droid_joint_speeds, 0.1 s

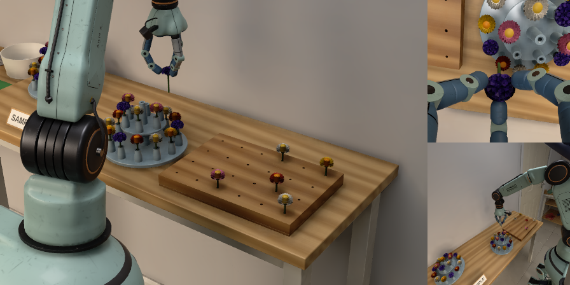R joints -20 12 99 -4 61 -49, 432 148 1063, 0 -1 -100, 34 94 -1, 27, tips 0 -21 146, 20 12 146, -19 11 146. Torso joints 268. Base. Camera -748 -852 1713, 70 52 -48, 59 -81 -1

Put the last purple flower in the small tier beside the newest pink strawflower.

[-0.16, 0.14, 0.02, -0.02, -0.16, 0.22, 0.91, 0.000, 0.000, 0.000, 0.000, 0.000, 0.000, 0.000, 0.000, 0.000, 0.000, 0.000, 0.000, 0.00]
